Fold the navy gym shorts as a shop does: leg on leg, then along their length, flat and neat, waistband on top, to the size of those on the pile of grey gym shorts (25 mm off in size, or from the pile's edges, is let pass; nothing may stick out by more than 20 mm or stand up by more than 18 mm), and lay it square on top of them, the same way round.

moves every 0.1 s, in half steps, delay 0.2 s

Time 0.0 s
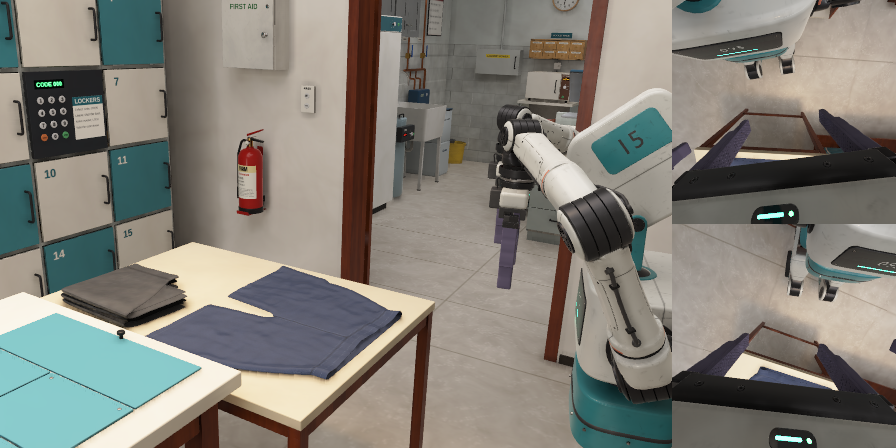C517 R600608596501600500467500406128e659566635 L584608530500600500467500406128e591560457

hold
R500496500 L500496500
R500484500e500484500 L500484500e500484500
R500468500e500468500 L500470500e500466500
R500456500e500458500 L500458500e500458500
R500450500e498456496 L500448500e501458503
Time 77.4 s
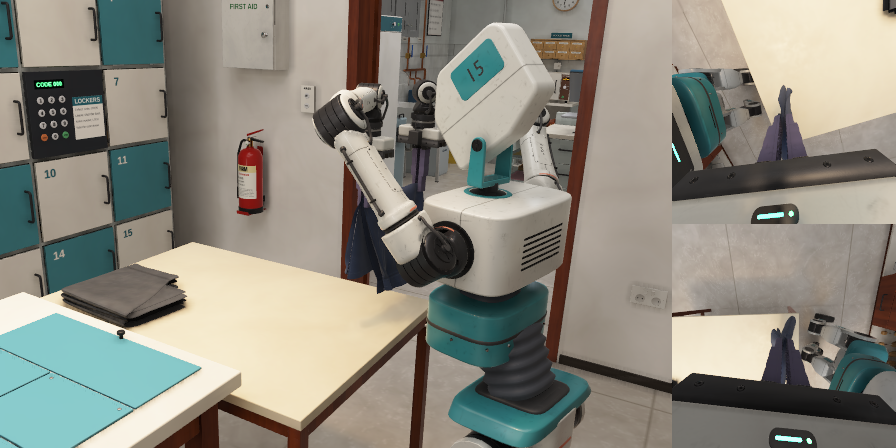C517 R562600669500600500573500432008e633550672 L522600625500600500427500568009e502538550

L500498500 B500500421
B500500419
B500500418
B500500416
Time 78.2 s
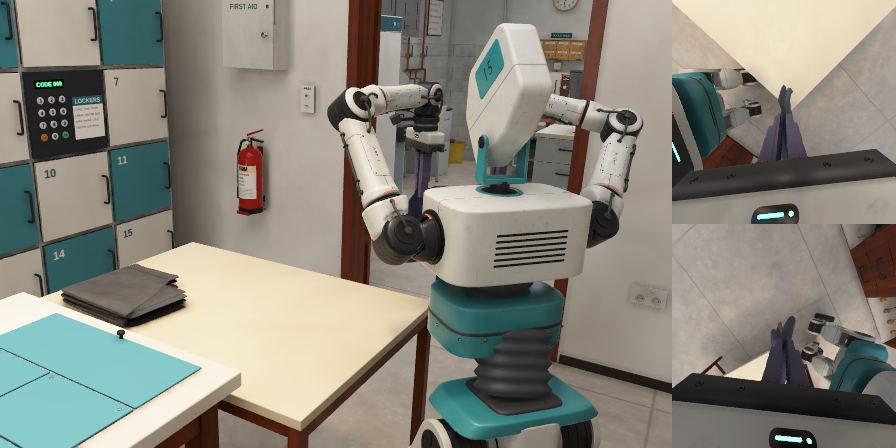C517 R618600671500600500531500405008e681550641 L562600652500600500468500595008e508538596

B500500417
B500500418
B500500420
B500500422
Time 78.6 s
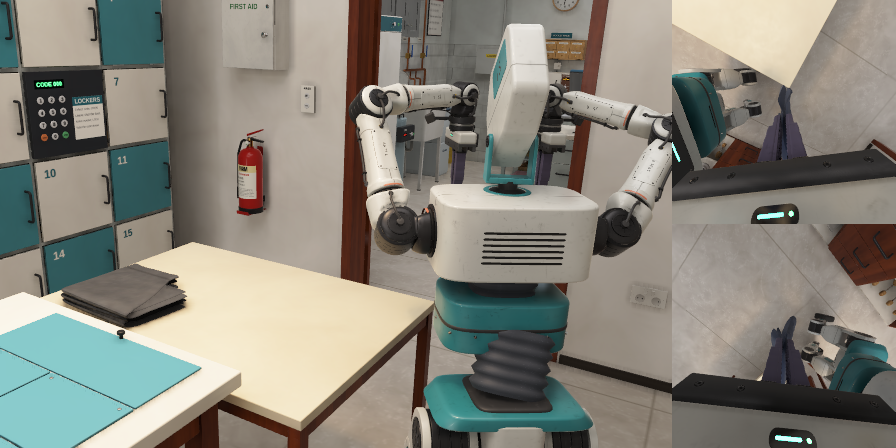C517 R646600661500600500506500400008e699550616 L586600658500600500494500600008e520538617

B500500425
B500500427
B500500430
B500500434
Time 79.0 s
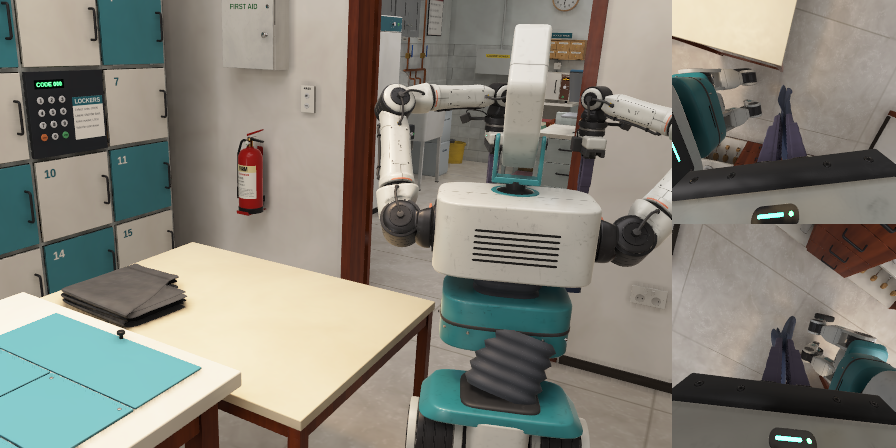C517 R668600646500600500483500402007e710550589 L610600657500600500517500599008e536538633

B500500438
B500500442
B500500447
R499500502 B500500451
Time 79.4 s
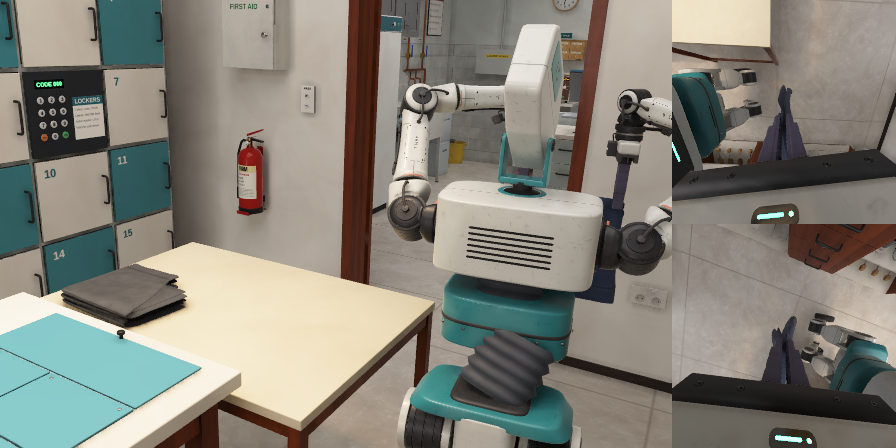C517 R684600630500600500463500407007e713550565 L629600652500600500536500593008e552538644

B500500456
B500500461
B500500467
B500500472
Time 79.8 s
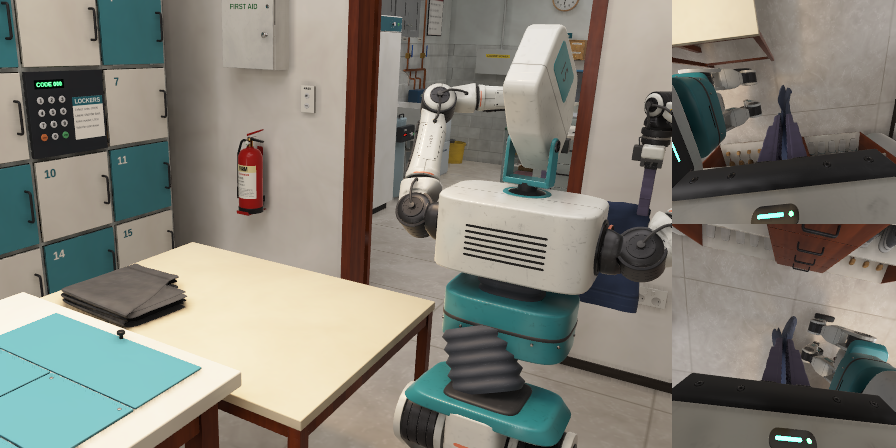C517 R693600617500600500450500413007e712550548 L642600646500600500550500587008e566538649

L497500501 B500500477
B500500483
R499498502 B500500489
hold
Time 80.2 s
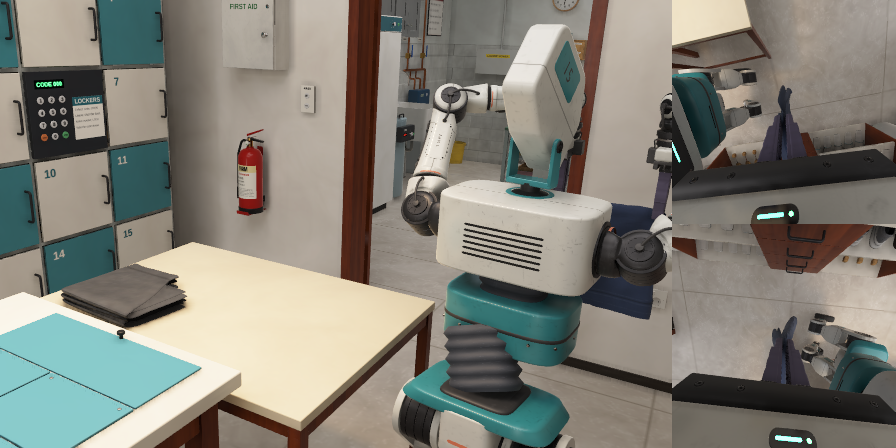C517 R697600609500600500443500418007e711550537 L648600642500600500557500583008e573538652

B504500499
B514500500
L501500503 B527500500
R505502503500500500500 B539500500
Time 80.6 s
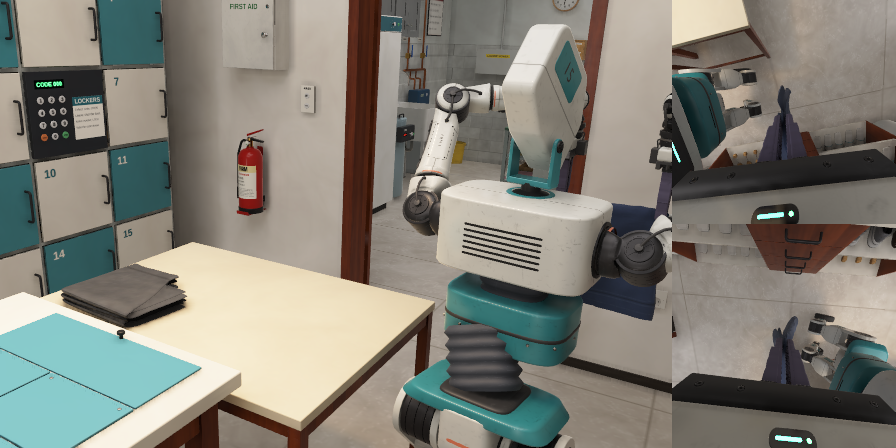C517 R698599608500600500442500418007e711550536 L650599642500600500558500582008e575538652

B548500500
B555500500
R500500500 B561500501
B563500501
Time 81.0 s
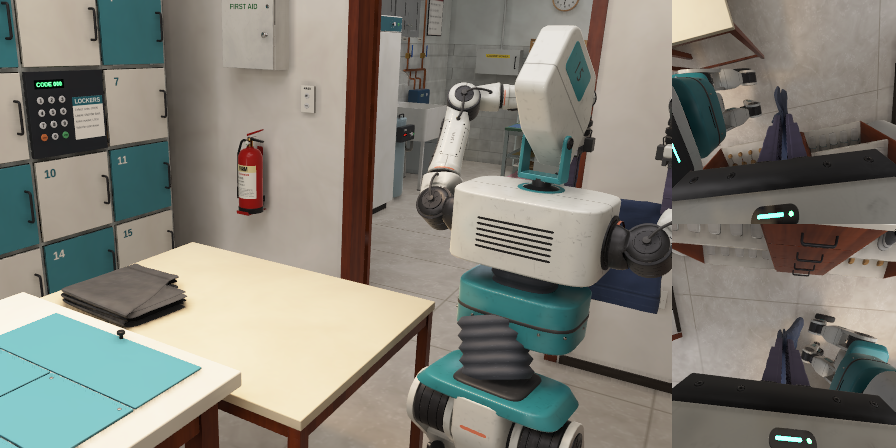C517 R710600622500600500443500418007e720550548 L661600657500600500558500582008e585538665

B563500500
B560500500
B554500500
B546500501
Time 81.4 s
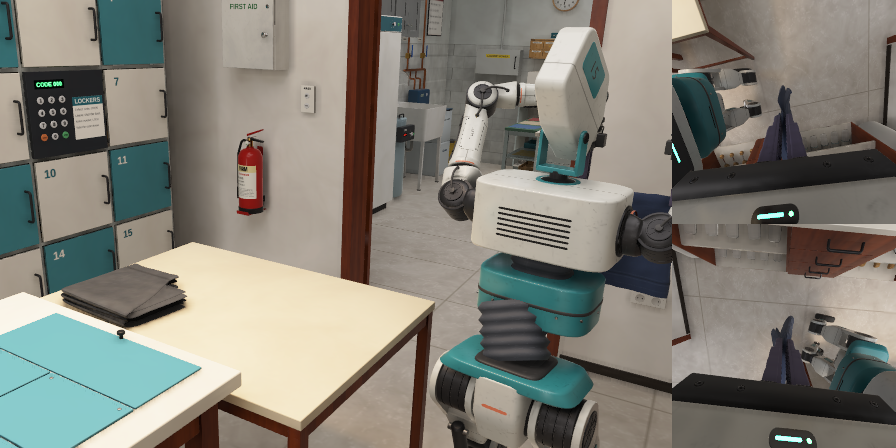C517 R727600644500600500443500418007e737550569 L678600679500600500557500582008e602538686

B536500500
B524500500
B512500500
B504500502
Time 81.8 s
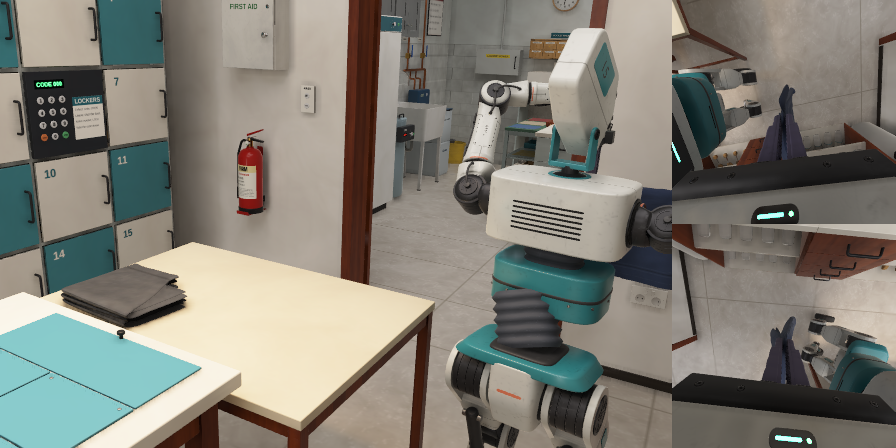C517 R739600659500600500443500418007e750550586 L690600694500600500557500582008e615538703

B503500506
B507500513
B512500519
B517501526
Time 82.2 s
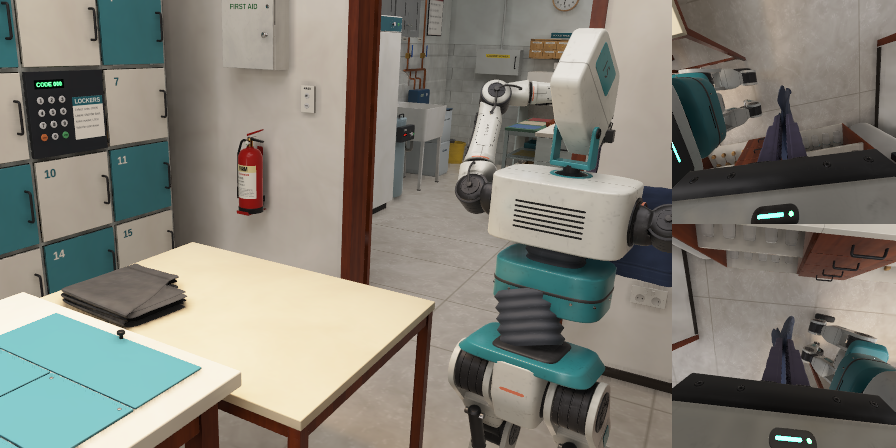C517 R739600661500600500443500418007e753550589 L690600695500600500557500582008e616538705

R501500503 B520501532
B524501538
B527501543
L499500502 B530501548
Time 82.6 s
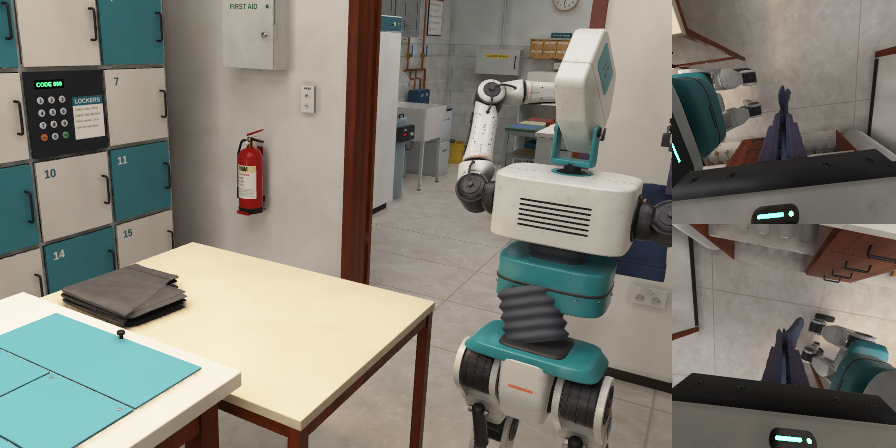C517 R739600677500600500451500413007e758550604 L687600707500600500549500587008e613538709

B533501553
R497498501 B537502558
B539502563
B541503567
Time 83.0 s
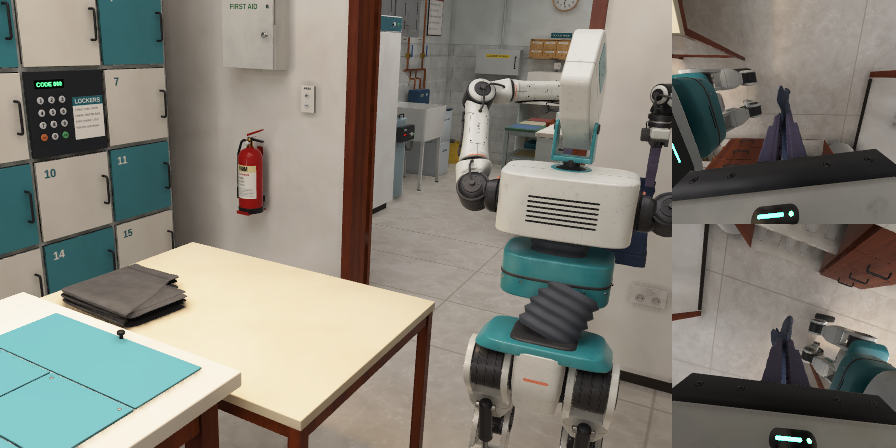C517 R736600704500600500465500406007e765550632 L680600724500600500535500594008e607538715

R500500500500498500500 B544503571
L497498501500498500500 B546503574
R499500502 B547503577
B549504579
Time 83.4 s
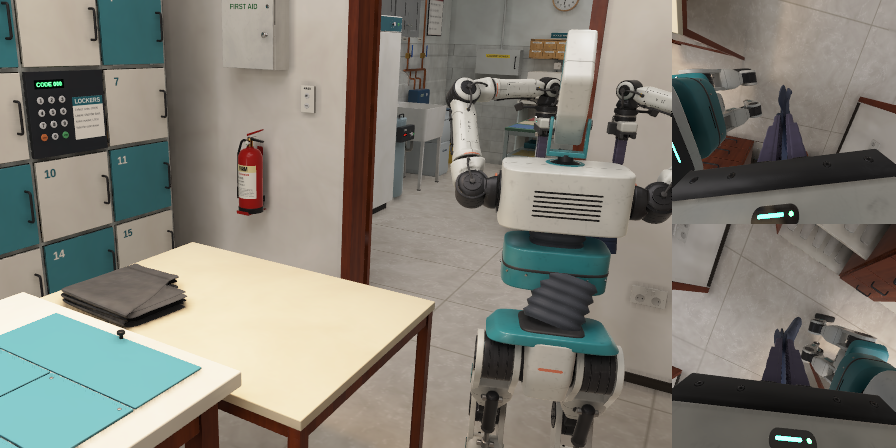C517 R725600738500600500485500401007e768550674 L666600747500600500515500599008e596538722

B550504581
B551504583
B552504584
B552504584
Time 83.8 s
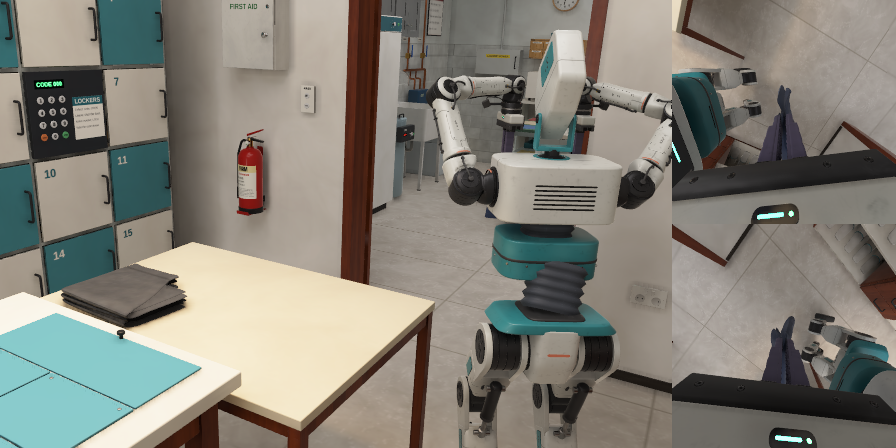C517 R703600775500600500510500400007e761550722 L643600769500600500490500599008e582538728

B552504584
B552504583
B551504582
B550504581
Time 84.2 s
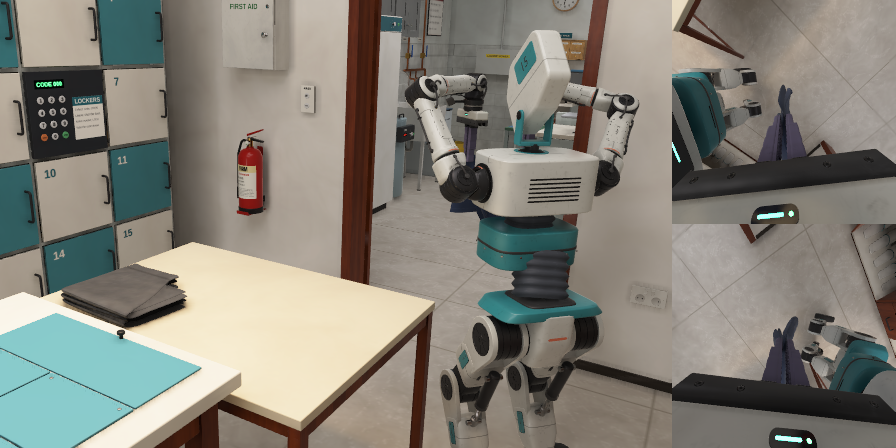C517 R671600806500600500535500406007e741550770 L615600785500600500465500594008e566538729

B549504580
B547503577
B545503574
B543503570
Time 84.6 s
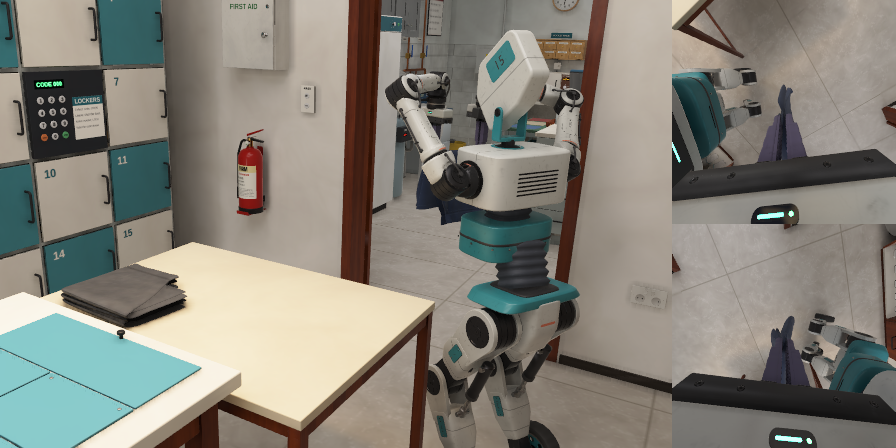C517 R634600827500600500557500418007e710550810 L585600793500600500443500582008e551538727

B541503567
B539502563
B536501558
B533501553
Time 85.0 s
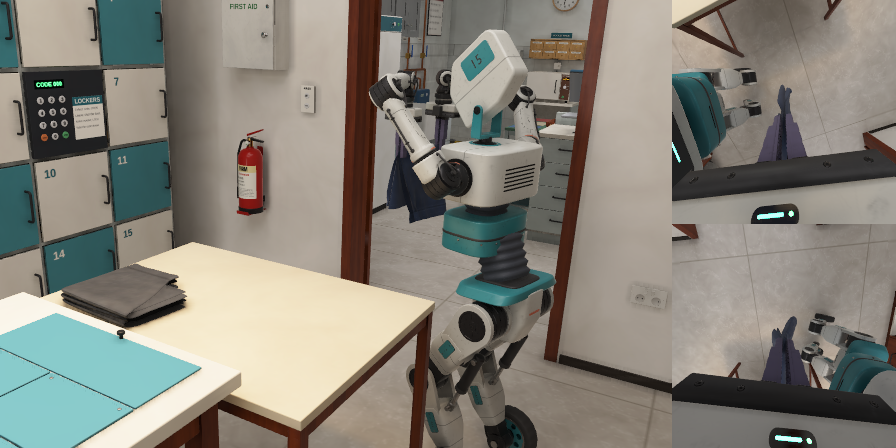C517 R598600837500600500573500432007e676550837 L558600794500600500427500568008e539538722

B530501548
B527501543
R502498501 L502500501 B523501537
R502498501500500500500 B519501531
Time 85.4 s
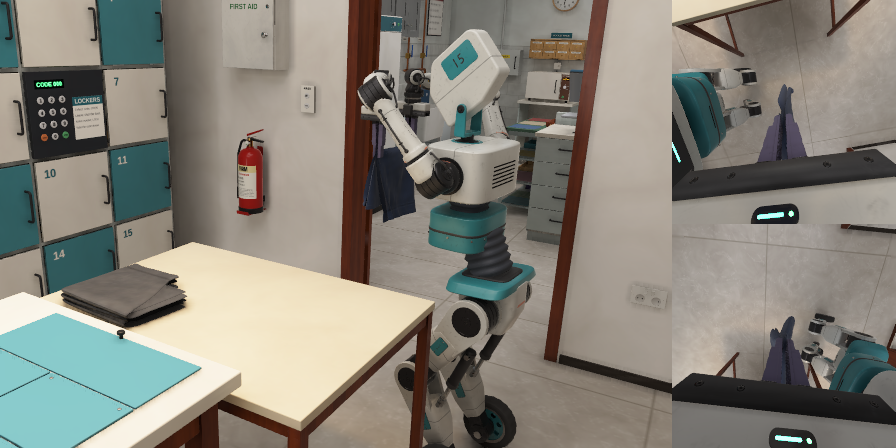C517 R571600841500600500583500444007e646550853 L538600791500600500417500556008e530538717

R503498499 B516501525
B512500519
B508500513
R503498502 B504500507
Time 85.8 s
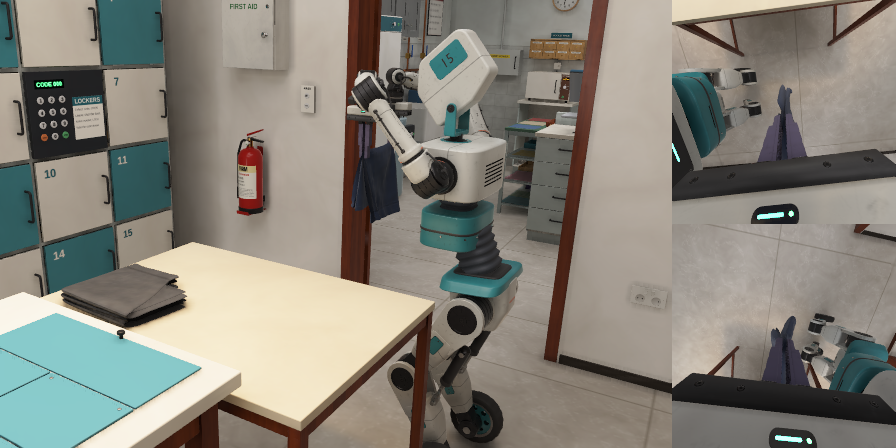C517 R556600840500600500588500452007e627550860 L527600788500600500412500548008e525538713

L503498499 B504500502
B511500500
R500500500 B524500499
B536500500
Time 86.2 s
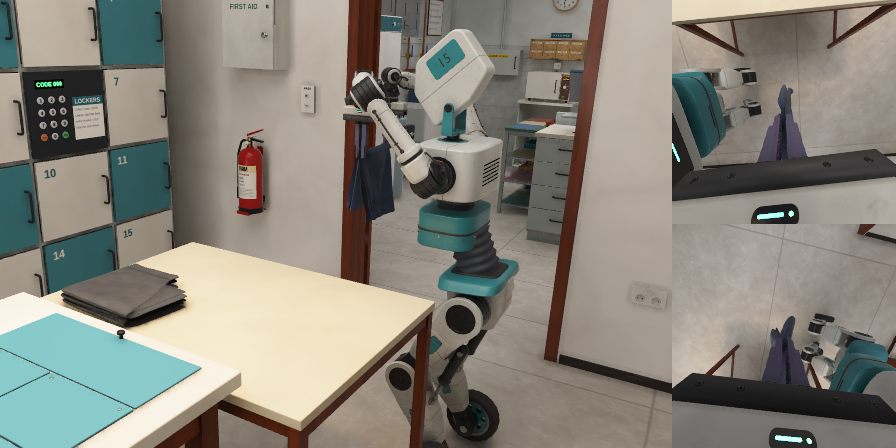C517 R552599840500600500588500453007e622550862 L524600788500600500411500546008e524538713

B546500500
B554500500
B559500500
B563500500
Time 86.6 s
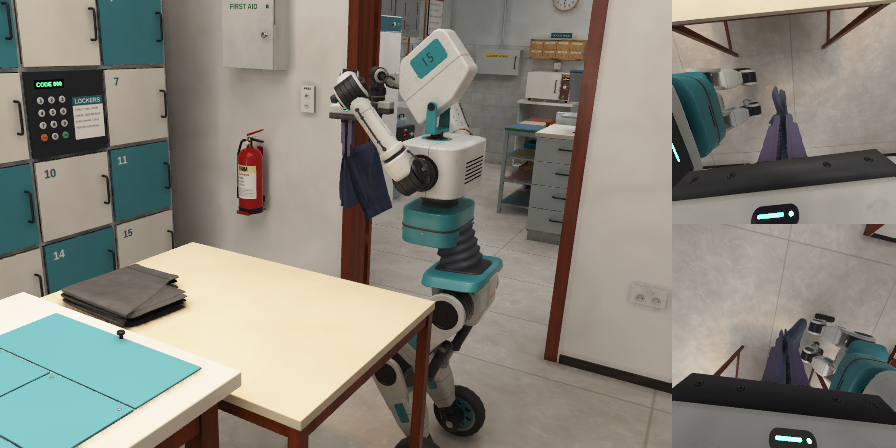C517 R538599849500600500588500453007e611550869 L510600796500600500411500546008e512538720

B564500500
L500498500500502500500 B563500500
B560500500
B554500500
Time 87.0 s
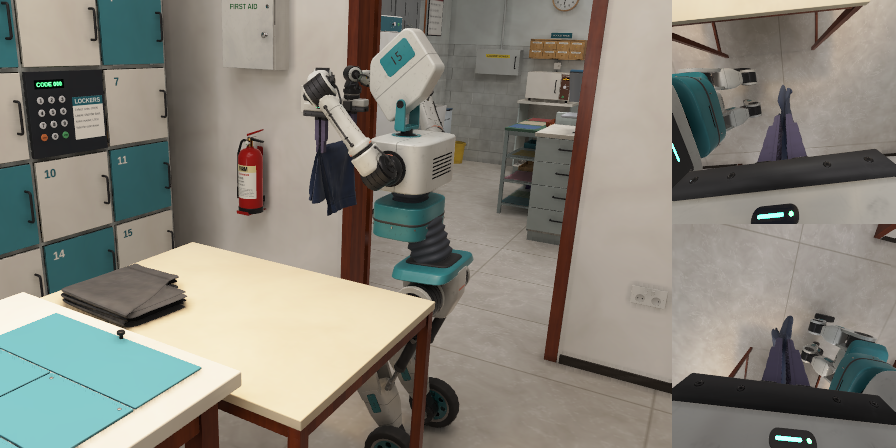C517 R514600864500600500588500453007e587550883 L486600811500600500411500546008e488538734

B547500500
B538500500
B527500500
B515500500
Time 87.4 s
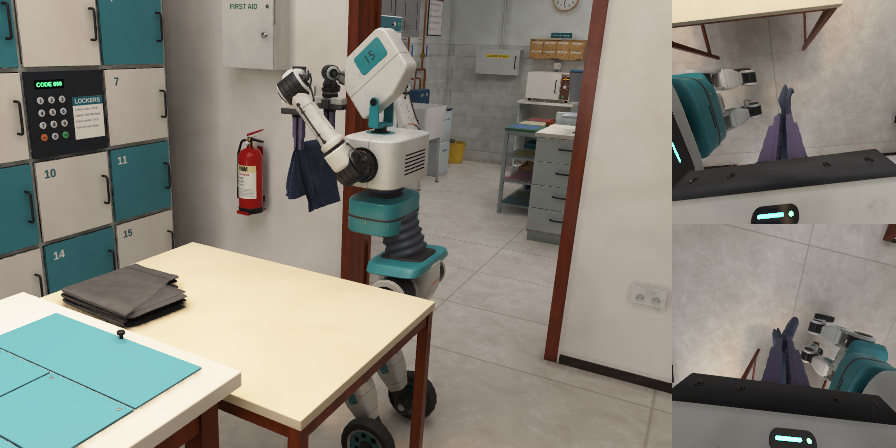C517 R494600876500600500588500453007e566550896 L466600823500600500412500547008e467538747

B505500501
B502500506
B506500515
B512500526
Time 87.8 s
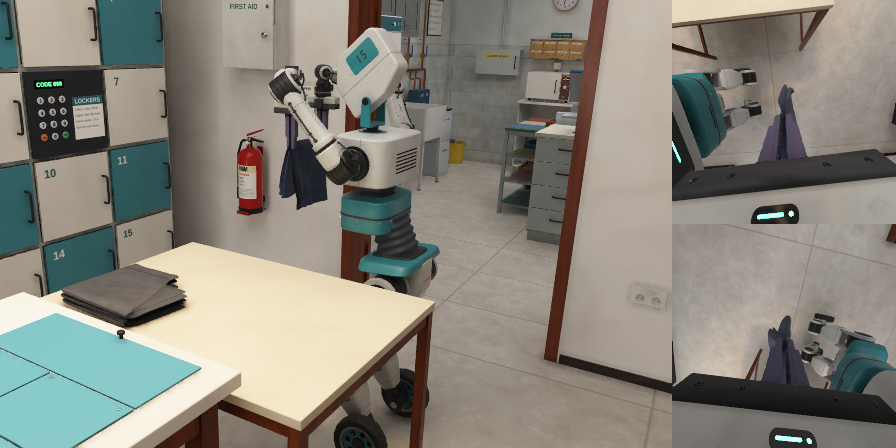C517 R489600878500600500588500453007e559550900 L461600826500600500412500547008e461538751

R494502501 L496502499 B517500535
L497500498500498500500 B521501543
B524501550
L498500499 B527501557
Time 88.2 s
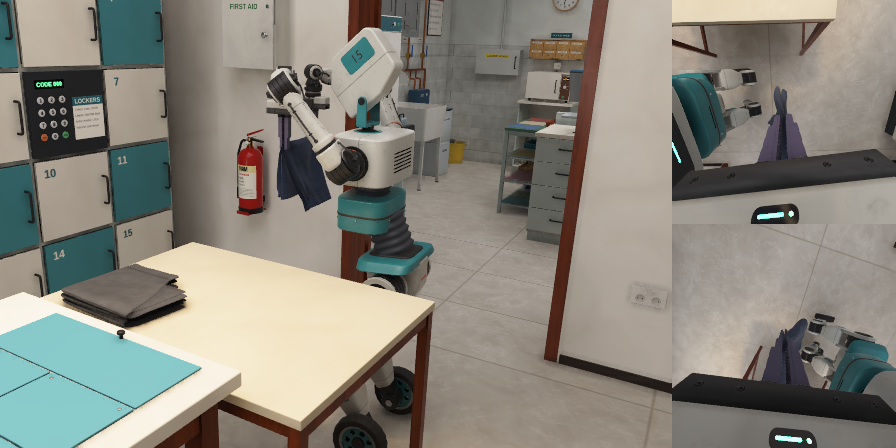C517 R479600876500600500592500460007e547550903 L455600821500600500409500541008e459538747

R498500499 B530502563
B532502569
B534502574
B536502577
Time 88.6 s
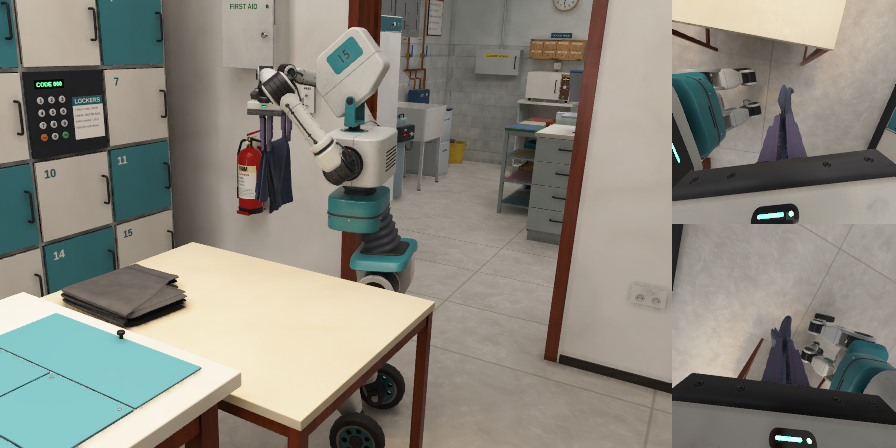C517 R450600866500600500598500478007e516550905 L437600808500600500402500521008e456538737

B537503579
L499500497 B537503580
B537503580
R501498498 B537503579
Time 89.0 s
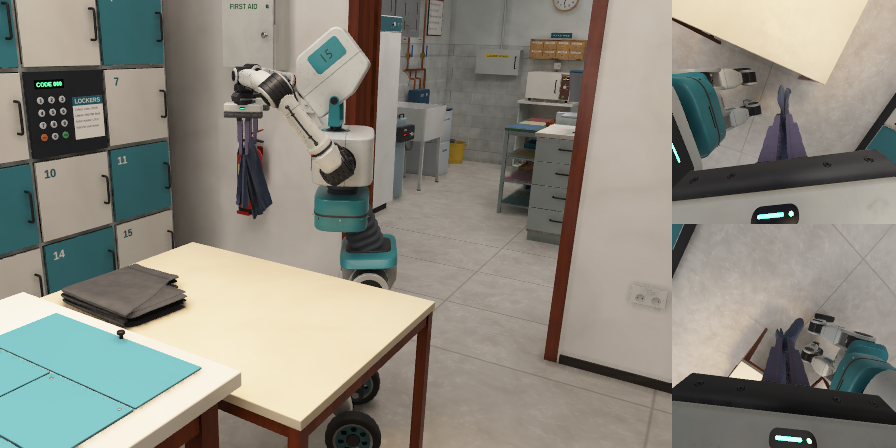C517 R418600847500600500600500502007e474550901 L419600787500600500400500497008e455538723

B536503578
B535502575
B533502570
B530502565
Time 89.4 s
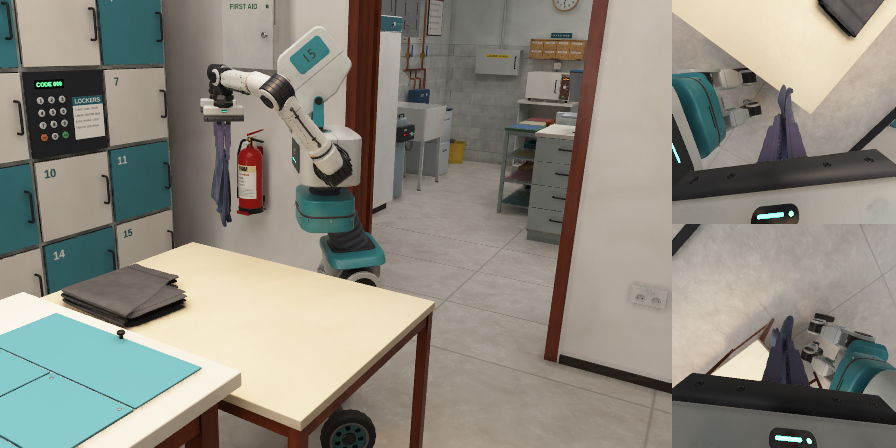C517 R392600819500600500597500526007e433550885 L407600762500600500404500474008e458538708

B527502559
R502498501 L502498501 B524501552
B521501544
B517500536
